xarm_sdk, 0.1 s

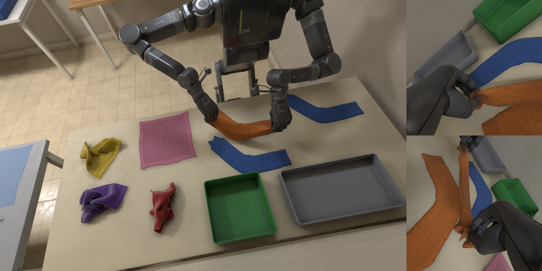R 357 -267 107, 0 0 -100, 80 60 0, 0, tips 16 46 121, 20 60 125, 4 56 124, -12 53 122, -27 55 109. L 477 -2 107, 0 0 -100, -100 -1 0, 0, tips 17 -47 121, 22 -60 126, 4 -56 124, -12 -53 122, -27 -54 109. Base. Camera 920 -311 910, -50 -1 -87, 15 98 -10
right.set_servo_cartesian([356.6, -267.0, 107.0, -179.8, 0.0, 126.6])
right.set_gripper_position(0)
right.move_thumb(16.2, 45.9, 120.8)
right.move_index(20.1, 59.8, 125.4)
right.move_middle(3.6, 56.1, 123.8)
right.move_ring(-12.4, 53.2, 122.0)
right.move_little(-27.2, 55.1, 109.5)
left.set_servo_cartesian([477.4, -2.3, 107.0, 179.8, -0.1, -89.5])
left.set_gripper_position(0)
left.move_thumb(17.4, -46.9, 120.7)
left.move_index(22.4, -59.7, 125.8)
left.move_middle(4.5, -56.1, 124.1)
left.move_ring(-12.3, -52.9, 121.6)
left.move_little(-27.2, -54.1, 109.4)
base.move(0.0, 0.0, 0.0)

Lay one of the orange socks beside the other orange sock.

right.set_servo_cartesian([340.0, -259.7, 90.0, -179.8, 0.0, 126.5])
right.move_thumb(19.2, 66.8, 109.8)
right.move_index(19.7, 41.7, 118.2)
right.move_middle(4.2, 49.8, 120.9)
right.move_ring(-12.4, 53.1, 122.0)
right.move_little(-27.1, 55.1, 109.5)
left.set_servo_cartesian([459.8, 5.4, 89.2, 179.8, -0.2, -89.5])
left.move_thumb(18.4, -66.5, 110.5)
left.move_index(19.9, -42.1, 118.1)
left.move_middle(4.3, -50.4, 121.2)
left.move_ring(-12.4, -53.8, 121.6)
base.move(0.0, -0.1, 0.0)
